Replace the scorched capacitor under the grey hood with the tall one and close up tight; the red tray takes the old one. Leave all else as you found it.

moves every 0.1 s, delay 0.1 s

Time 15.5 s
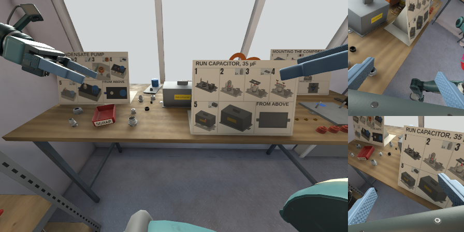C535 R560514313448550569579496562110e624552274 L440526333582555516532481407110e381544269 E486535

hold
R500499500 L500498500
R500495500e500495500 L500495500e500495500
R500490500e500490500 L500490500e500490500
R500485500e499484501 L500485500e500484499
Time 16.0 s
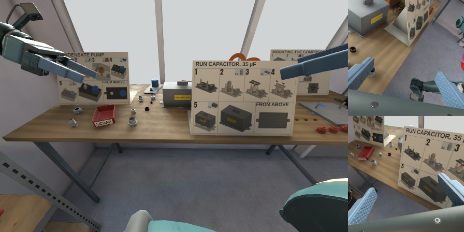C535 R560514313448550569579496562110e624553274 L440525333582555516532481407110e381545269 E486535

R500481500e500481500 L500481500e500481500
R500476500e501475498 L500476500e501477501
R500473500e502472497 L500474500e501476502
R500476500e501476498 L500476500e501478501
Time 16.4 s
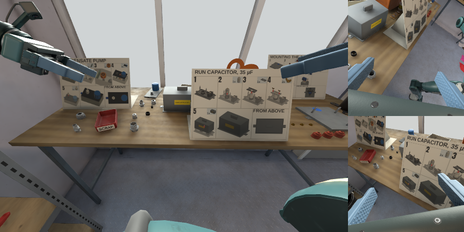C535 R560513313448550569579496562110e625552274 L440525333582555516532481407110e381545269 E486535

R500478500e500478499 L500478500e500478500
R500479500e499478501 L500478500e500478500
R500480500e499481501 L500480500e499480499
R500478500e500478500 L500478500e500478500
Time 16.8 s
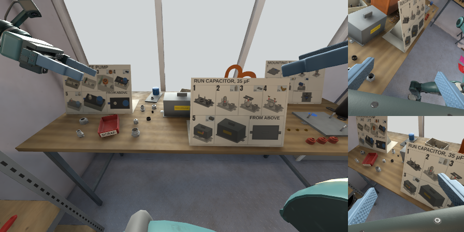C535 R560512313448550569579496562110e625551273 L440524333582555516532481407110e382544269 E486535

R500478500e500478499 L500478500e500479500
R500477500e500478500 L500478500e500478500
R500478500e500478500 L500478500e500478500
R500479500e500479500 L500479500e500479500
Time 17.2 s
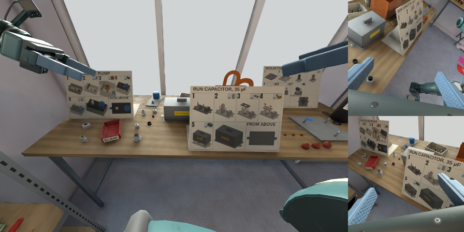C535 R560512313448550569579496562110e625551273 L440524333582555516532481407110e382545269 E486535

R500481500e500481500 L500481500e500480499
R500480500e500480500 L500480500e500480500
R500480500e499481501 L500480500e500480500
R500478500e500478500 L500478500e500478499
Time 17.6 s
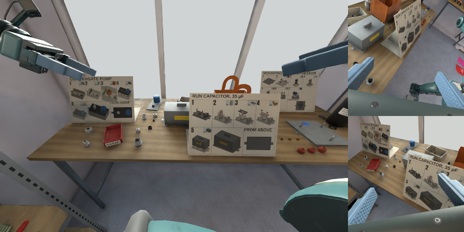C535 R560512313448550569579496562110e625551273 L440524333582555516532481407110e382544269 E486535

R500479500e500479500 L500479500e500479500
R500480500e500480500 L500480500e500480500
R500480500e500481501 L500481500e500480500
R500482500e499482501 L500482500e500482499
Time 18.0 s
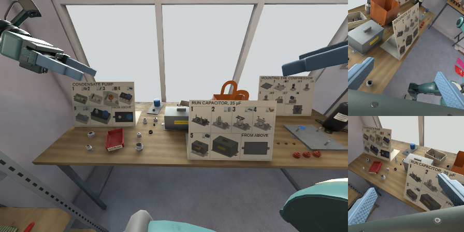C535 R560512313448550569579496562110e625551273 L440524333582555516532481407110e382544269 E486535

R500480500e500480500 L500479500e500480500
R500480500e500480500 L500480500e500480500
R500482500e499483502 L500483500e499481499
R500487500e497488504 L500487500e498484498
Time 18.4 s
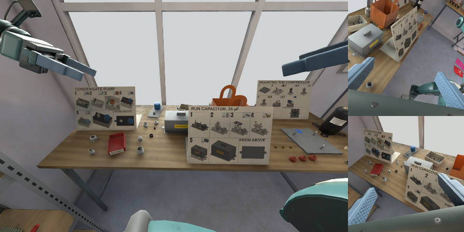C535 R560512313448550569579496562110e625551273 L440524333582555516532481407110e381544269 E486535

R500492500e498493503 L500492500e499490499
hold
hold
B501500499
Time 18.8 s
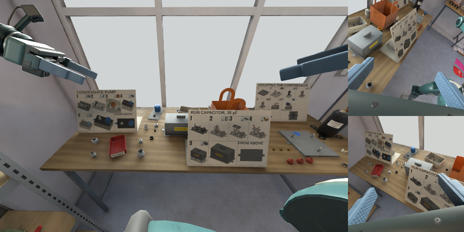C535 R560514313448550569579496562110e624552275 L440526333582555516532481407110e381544269 E486535

B507497493
B518492483
B531486471
B542480460
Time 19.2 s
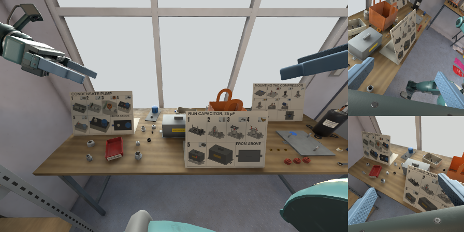C535 R560513313448550570579496562110e624552275 L440525333582555517532481407110e381544267 E486535

B549476452
B554474447
B557472444
B558472443
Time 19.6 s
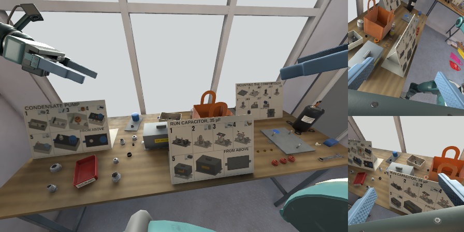C535 R560513313448550570579496562110e623552274 L440526333582555516532481407110e380544263 E486535

B555473446
B550476451
B541480460
B531485469
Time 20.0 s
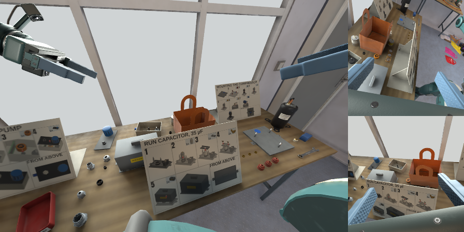C535 R560514313448550569579496562110e623552273 L440526333582555516531481407110e380544264 E486535

B520491480
hold
hold
hold
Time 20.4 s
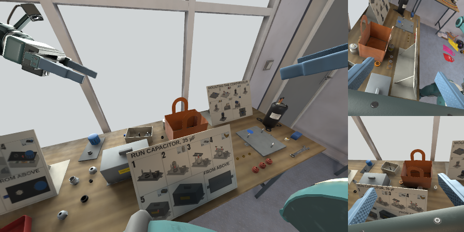C535 R560514313448550569579496562110e624552274 L440526333582555516532481407110e381544269 E486535

hold
hold
hold
hold
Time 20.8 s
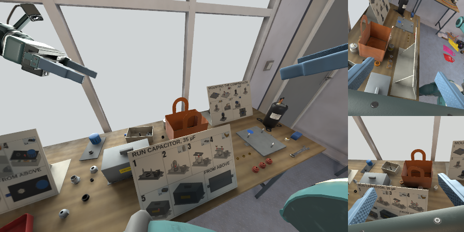C535 R560514313448550569579496562110e624552274 L440526333582555516532481407110e381544268 E486535

hold
hold
L496506498500499501480
L489514494499498503500
L480524488499497506500
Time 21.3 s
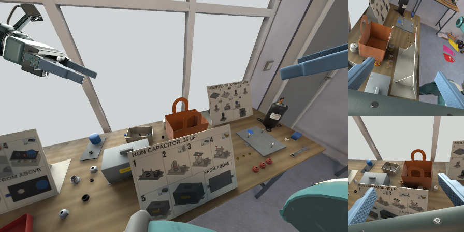C535 R560514313448550569579496562110e624552274 L440527333581556517532481407105e380545268 E486535

L473534484498496509500
L469540482498495510500
L467542481498494510500
L467542480498494510500
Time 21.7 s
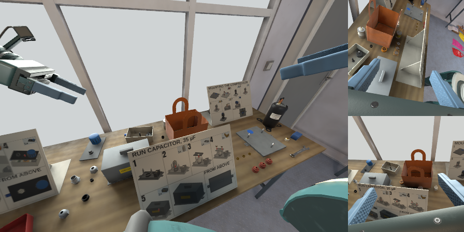C535 R560514313448550569579496562110e624552274 L429540327574565520540483410090e374549257 E486535

L467541480498494511500
L467542480497495511500
L466542480497495511500
L466542481498494511500
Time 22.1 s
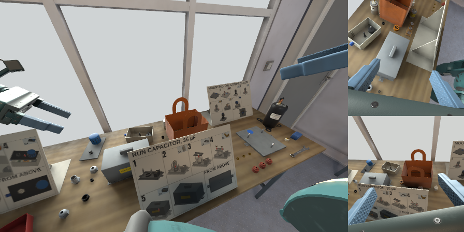C535 R560514313448550569579496562110e624552274 L415557318561575524550487414090e367552241 E486535

L468542481498494510500
L472545483497494510500
L476547486497495511500
L481549490498495511500
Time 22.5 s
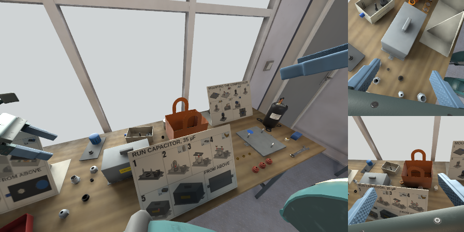C535 R560514313448550569579496562110e624552274 L402576311547584526558493419090e364552226 E486535

L486547493498495509500
L491536495499496507500
L494523497499497505500
L497511499
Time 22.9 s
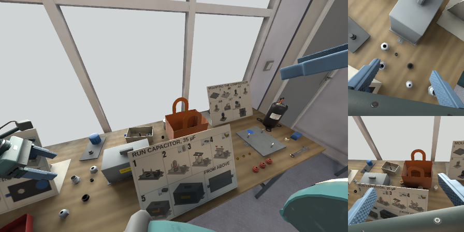C535 R560514313448550569579496562110e624552274 L396595307533590527564499423090e364551219 E486535

L499504500
hold
hold
E508502
E532508
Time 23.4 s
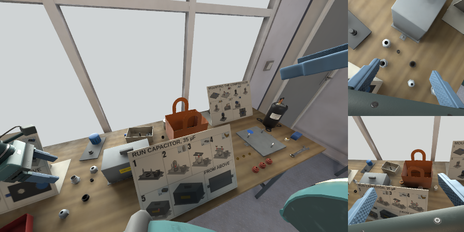C535 R560514313448550569579496562110e624552274 L395598307531591526565500424090e364552218 E486535

E565516
E594523
E609527
E604526
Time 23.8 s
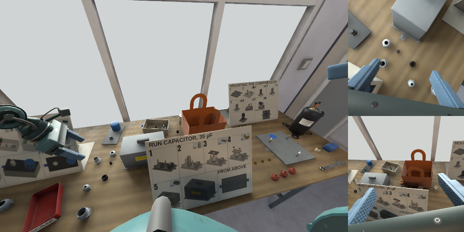C538 R576512299464550579590496544110e631551247 L413596327536591519548500412090e365550247 E498538

E579520
hold
hold
hold
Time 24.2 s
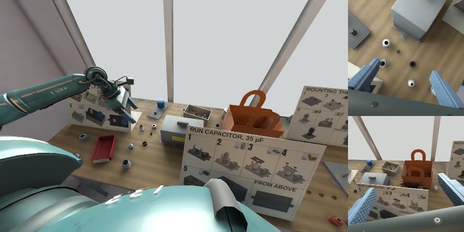C543 R596510266495550586600496508110e629549199 L455594352541591505512500401090e381549295 E520544

hold
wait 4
R500500501500500501500
R501501503500500503500
R501502505500499505500
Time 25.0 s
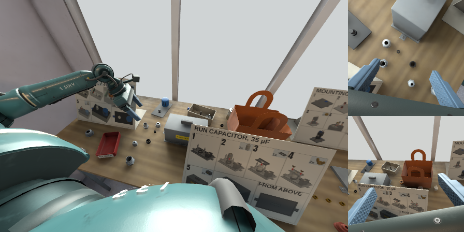C544 R597510264497550587600496506110e628549196 L458594353541591504510500401090e383548298 E521544

R502503508499499506500e501506508
R502504511499498508500e501508511
R502505513499498510500e501511513
R502506516498498512500e501512513
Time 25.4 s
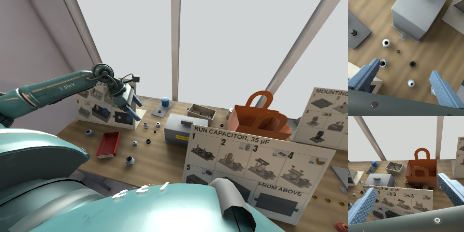C544 R598512268491550586600506508110e629551199 L458594353541591504510500401090e383548298 E521544

R501506519498498513500e500510516
R499508523497497514500e500512519
R497510526497496516500e499514521
R495511529496496516500e498513525
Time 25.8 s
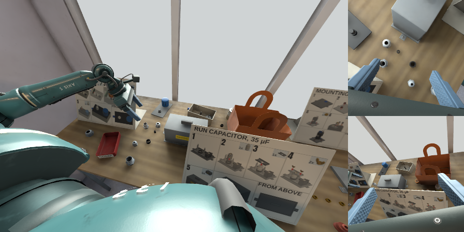C544 R598515276478550584596525511110e629556205 L458594353541591504510500401090e383548298 E521544

R492512532495495517500e497513528
R488513535493495516500e497511529
R483515538492494516500e495510532
R477516541491494516500e493509535
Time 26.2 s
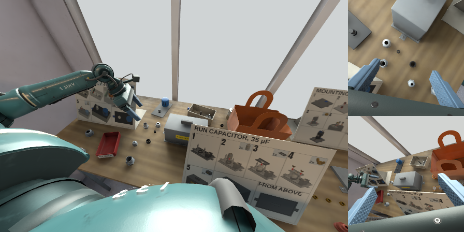C544 R595519289460549578587548515110e628561216 L458594353541591504510500401090e383548298 E521544

R472517542490494515500e491508538
R466518542489493513500e490505539
R459520542488493511500e488502540
R453521540487493509500e486499540
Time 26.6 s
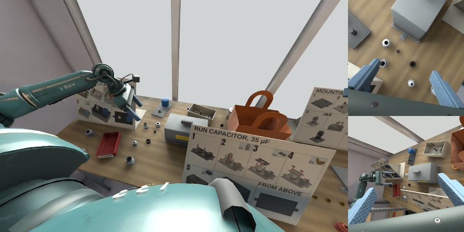C544 R583527307442549565572568514110e624564233 L458594353541591504510500401090e383548298 E521544

R448523538486494507500e484496540
R443526536485494504500e482493541
R441528532486494501500e481490539
R439530528486495498500e479488538
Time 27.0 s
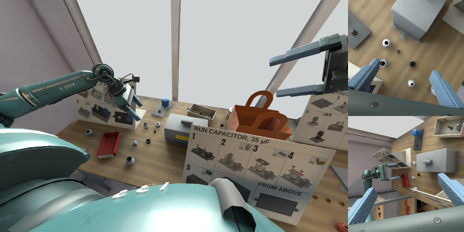C544 R562537324431554548564577505110e618563250 L458594353541591504510500401090e383548298 E521544

R439532523486496495500e477486536
R441535519487496493500e475483535
R444538515488497491500e475483531
R448540511490499489500e474481529
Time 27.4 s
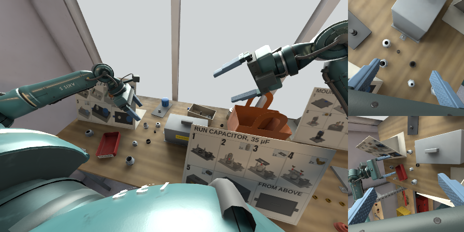C544 R536550334432567530569572494110e608557266 L458594353541591504510500401090e383548298 E521544

R455541508492500486500e474478526
R462541507493500485500e472479524
R470541507495501484500e472480521
R477541506497502483500e473479518
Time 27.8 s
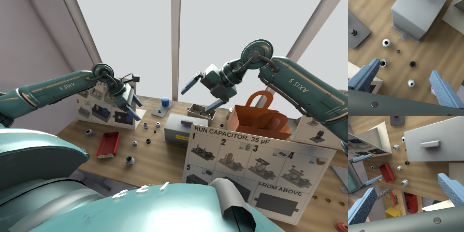C544 R517568339446582520581557486110e597548277 L458594353541591504510500401090e383548298 E521544

R485537506499503484500e475479515
R491534507500503484500e476480513
R497530508501503484500e475480511
R501526509502503484500e476483509
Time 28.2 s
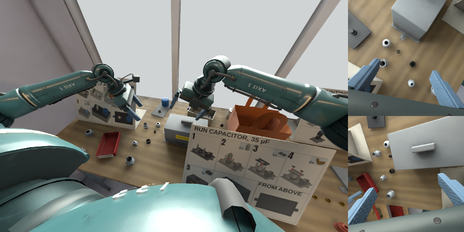C544 R509584342468593518592535482110e585540284 L458594353541591504510500401090e383548298 E521544

R505522509503503486500e479484507
R507519510504502487500e481484505
R509515510504502488500e483488504
R509511510504502489500e484489503
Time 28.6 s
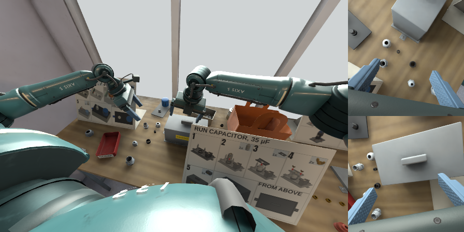C544 R511594346489597523596516479110e576532288 L458594353541591504510500401090e383548298 E521544

R509508509504502491500e487490502
R508505508504502493500e489492502
R507504506503502494500e492495501
R505502505502501496500e494497501
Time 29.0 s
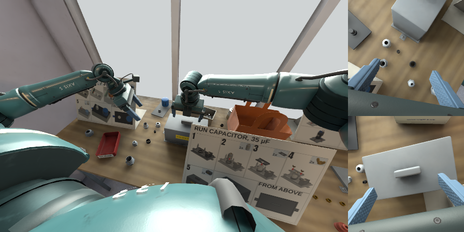C544 R515597350503596528597504476110e570528289 L458594353541591504510500401090e383548298 E521544

R502501502501500498500e496498501
hold
hold
hold
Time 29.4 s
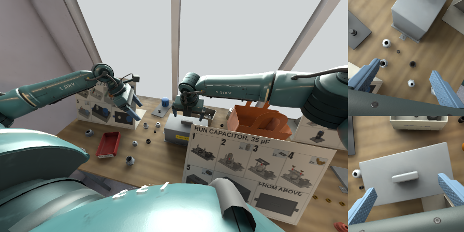C544 R516598351508595530597500475110e569527289 L458594353541591504510500401090e383548298 E521544

R500505502500500500468
R500511504
R500519506
R501523507
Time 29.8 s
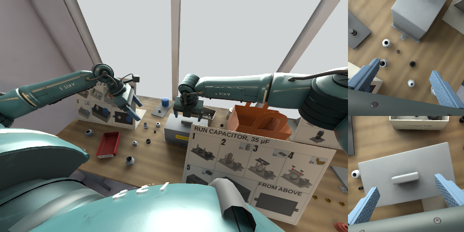C544 R516600352508595530597500475095e568529289 L458594353541591504510500401090e383548298 E521544

R500523506
R500519504
R500513502
R500508500
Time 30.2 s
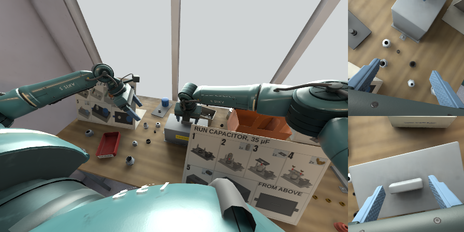C544 R516609354508595530597500475078e566535290 L458594353541591504510500401090e383548298 E521544

R500504499
hold
R500500500
R500500500500500500460
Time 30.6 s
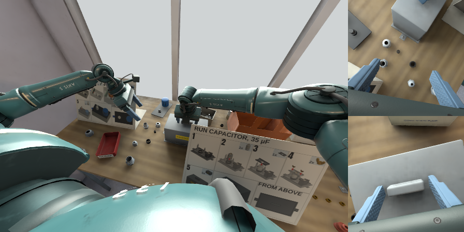C544 R516611354508595530597500475078e565536290 L458594353541591504510500401090e383548298 E521544

R500500500500500500460
R500500500500500500460
R500500500500500500460
R500500500500500500490
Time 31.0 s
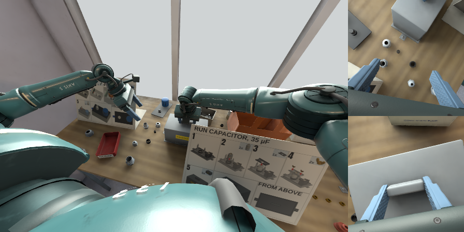C544 R516612354508595530597500475060e565536290 L458594353541591504510500401090e383548298 E521544

R500500500500500500490
R500500500500500500490
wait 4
R500498500
R500495500
R500488500
R500477500
R500466500
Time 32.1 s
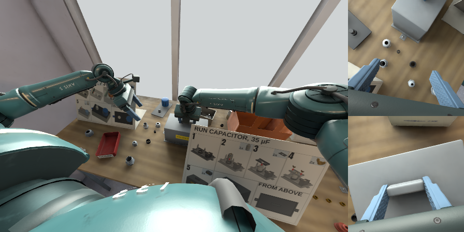C544 R516610354508595530597500476060e566535290 L458594353541591504510500401090e383548298 E521544

R500457500
R501452500
R501453500
R500464500
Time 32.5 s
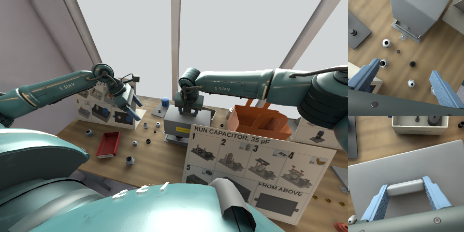C544 R516593354508595530597500475060e568526289 L458594353541591504510500401090e383548298 E521544

R500476501
R500489501
hold
hold
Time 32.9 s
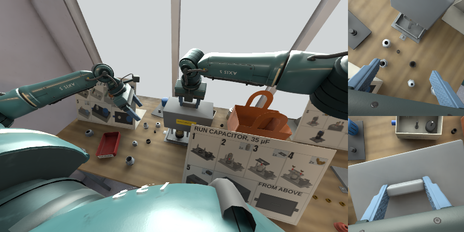C544 R516582354508595530597500475060e568521288 L458594353541591504510500401090e383548298 E521544

R503493498 L500500500500500500460
R506484497 L501500500
R512470495 L507501500
R517461492 L515503501
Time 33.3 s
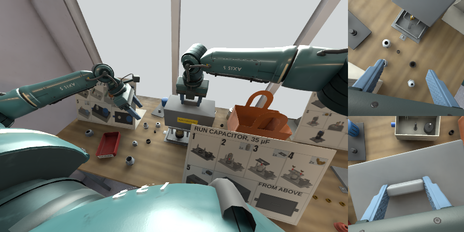C544 R518578353507595530597500475060e569519287 L458594353541591504510500401071e383549298 E521544

R520454491 L528506502
R520452491 L539508503
R521451491 L547510503e528518527
R522453491 L548510504
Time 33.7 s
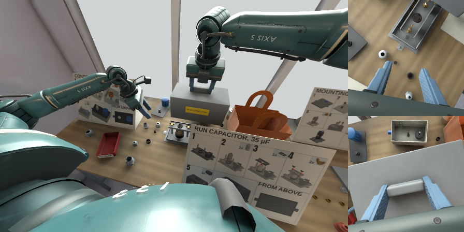C544 R526558349507595530597500476060e576510282 L471597354541591504510500401050e389554305 E521544

R527459489 L550510504
R533466487e523483481 L549510503
R540477484e530488478 L546512503
R545484483 L542513503
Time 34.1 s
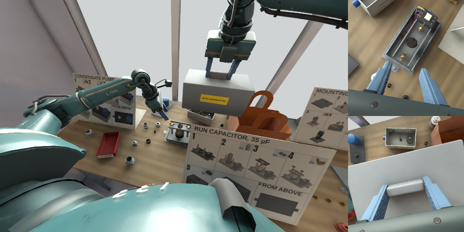C544 R538543344507595530597500476060e584503275 L492602356540591504510500401050e404562315 E521544

R548489482 L531512503
R549489481 L519510502
R548489481 L508505501
R547489481
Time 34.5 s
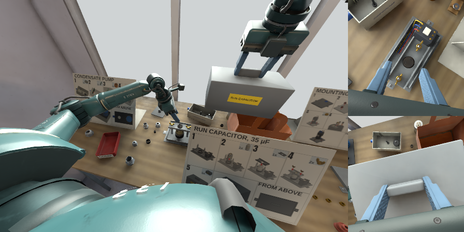C544 R559538336507595530597500476060e599502264 L504607357540591504510500401050e415566320 E521544

R547489482
R543490484
R533492487
R521495491
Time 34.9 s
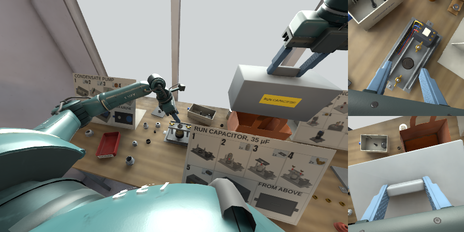C544 R578534329507595530597500476060e611504253 L504607357541591504510500401050e415566321 E521544

R510497496
hold
hold
hold
L502501499499496501488
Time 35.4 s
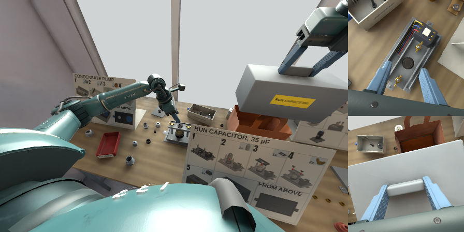C544 R581533327507595530597500475060e613505249 L504607357541591504510500401050e415566320 E521544

L504503499498491503500
L507505498496483505500
L510506498494477506500
L512506497493473507500
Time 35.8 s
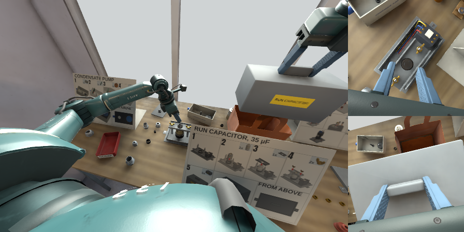C544 R581533327508595530597500475060e613505249 L505608356536593506524498403038e418567322 E521544

L512507497493471508500
L512507496492470509500
L512507496492470508500
L513508495493470508500
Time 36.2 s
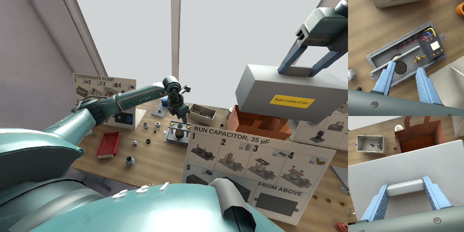C544 R581533327508595530597500475060e613505249 L510611355522597509561493421038e428568325 E521544

L512508495493471509500
L512507495493472508500
L511506496494473507500
L508504496495480506500
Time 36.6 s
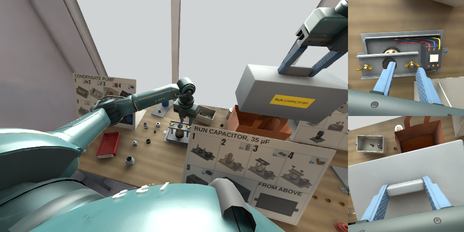C544 R581533327508595530597500475060e613505249 L516614353507600504589496454038e441569326 E521544

L506502497497487504500
L503501499498494502500
L500501500499498500500
hold
